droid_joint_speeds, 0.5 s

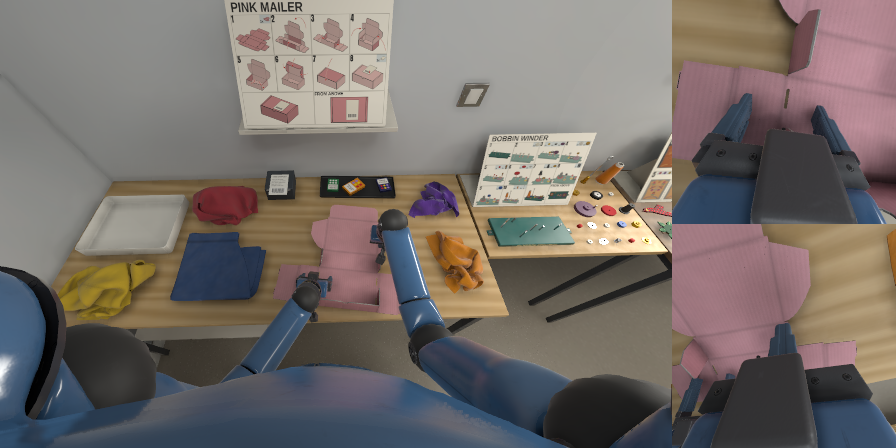R joints -13 15 81 -3 -81 15, 570 -112 106, 26 0 -97, -2 -100 -1, 0. L joints -24 -12 89 -19 -44 32, 451 108 20, 60 -2 -80, -2 -100 0, 87. Torso joints 805. Base. Camera 98 7 918, 55 5 -83, 9 -100 0

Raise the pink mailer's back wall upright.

[0.00, 0.04, -0.08, -0.01, 0.07, 0.01, 0.99, 0.00, 0.00, 0.00, 0.00, 0.00, 0.00, 0.08, 0.000, 0.000, 0.000, 0.000]
